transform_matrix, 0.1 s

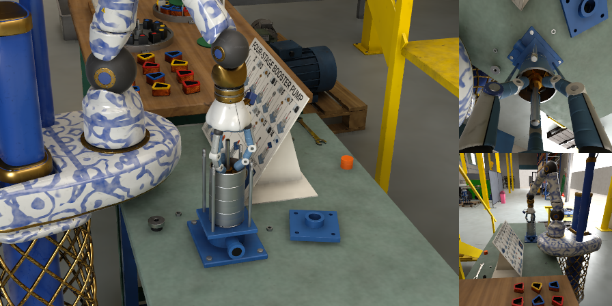R 194 -286 197, 0 0 -100, -2 -100 0, 26, tips 0 -21 147, 18 10 147, -18 10 146. Base. Camera -505 -1480 958, 45 76 -47, 87 -50 2
matrix: 1.000 -0.021 -0.004 0.194 -0.021 -1.000 0.002 -0.286 -0.004 -0.002 -1.000 0.197; gripper: 0.026; thumb: 0.000 -0.021 0.147; index: 0.018 0.010 0.147; middle: -0.018 0.010 0.146
base: 0.000 0.000 0.000

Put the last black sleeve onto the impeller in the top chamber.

matrix: 1.000 -0.020 -0.003 0.194 -0.020 -1.000 0.001 -0.286 -0.003 -0.001 -1.000 0.221
